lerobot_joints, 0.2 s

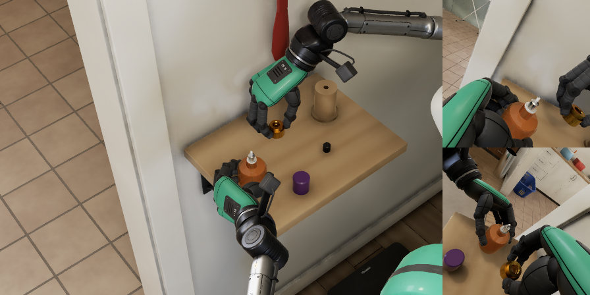R joints 70 48 -56 106 82 -69 -11, 502 -116 93, 1 2 -100, 49 87 3, 22, tips 15 23 124, 24 61 125, 6 60 126, -10 42 56, -22 42 51. L joints 49 47 -70 115 -2 -28 135, 503 -40 39, 19 -90 -40, -98 -20 -2, 44, tips 15 -14 124, 21 -72 126, 4 -74 126, -12 -74 122, -27 -89 110. Torso joints 228. Camera -20 659 1083, 43 -51 -74, -80 -59 -6
{"right_j1.pos": 69.7, "right_j2.pos": 48.4, "right_j3.pos": -55.8, "right_j4.pos": 105.8, "right_j5.pos": 81.9, "right_j6.pos": -69.4, "right_j7.pos": -10.9, "right_grip.pos": 23, "right_thumb_x.pos": 15.4, "right_thumb_y.pos": 23.5, "right_thumb_z.pos": 124.4, "right_index_x.pos": 24.0, "right_index_y.pos": 61.0, "right_index_z.pos": 124.9, "right_middle_x.pos": 6.4, "right_middle_y.pos": 60.5, "right_middle_z.pos": 125.5, "right_ring_x.pos": -10.2, "right_ring_y.pos": 42.5, "right_ring_z.pos": 55.8, "right_little_x.pos": -22.0, "right_little_y.pos": 42.1, "right_little_z.pos": 50.5, "left_j1.pos": 49.1, "left_j2.pos": 47.0, "left_j3.pos": -69.7, "left_j4.pos": 115.2, "left_j5.pos": -1.8, "left_j6.pos": -27.9, "left_j7.pos": 135.4, "left_grip.pos": 46, "left_thumb_x.pos": 15.2, "left_thumb_y.pos": -13.6, "left_thumb_z.pos": 124.3, "left_index_x.pos": 21.1, "left_index_y.pos": -72.1, "left_index_z.pos": 125.8, "left_middle_x.pos": 4.3, "left_middle_y.pos": -73.8, "left_middle_z.pos": 125.6, "left_ring_x.pos": -12.2, "left_ring_y.pos": -73.6, "left_ring_z.pos": 121.6, "left_little_x.pos": -26.9, "left_little_y.pos": -88.6, "left_little_z.pos": 109.5, "t1.pos": 228.3}

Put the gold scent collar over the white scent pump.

{"right_j1.pos": 71.7, "right_j2.pos": 44.3, "right_j3.pos": -55.4, "right_j4.pos": 100.9, "right_j5.pos": 88.1, "right_j6.pos": -73.3, "right_j7.pos": -22.3, "right_grip.pos": 8, "right_thumb_x.pos": 16.9, "right_thumb_y.pos": 38.7, "right_thumb_z.pos": 121.2, "right_index_x.pos": 22.8, "right_index_y.pos": 54.4, "right_index_z.pos": 122.7, "right_middle_x.pos": 5.5, "right_middle_y.pos": 52.1, "right_middle_z.pos": 121.8, "right_ring_x.pos": -10.6, "right_ring_y.pos": 42.0, "right_ring_z.pos": 56.4, "right_little_x.pos": -21.6, "right_little_y.pos": 42.1, "right_little_z.pos": 50.4, "left_j1.pos": 49.0, "left_j2.pos": 46.9, "left_j3.pos": -69.8, "left_j4.pos": 114.8, "left_j5.pos": -1.6, "left_j6.pos": -27.9, "left_j7.pos": 135.6, "left_grip.pos": 31, "left_thumb_x.pos": 14.5, "left_thumb_y.pos": -42.6, "left_thumb_z.pos": 118.3, "left_index_x.pos": 20.8, "left_index_y.pos": -56.2, "left_index_z.pos": 122.2, "left_middle_x.pos": 4.1, "left_middle_y.pos": -63.2, "left_middle_z.pos": 122.3, "left_ring_x.pos": -11.4, "left_ring_y.pos": -68.3, "left_ring_z.pos": 120.5, "left_little_x.pos": -31.7, "left_little_y.pos": -89.2, "left_little_z.pos": 109.6, "t1.pos": 228.1}
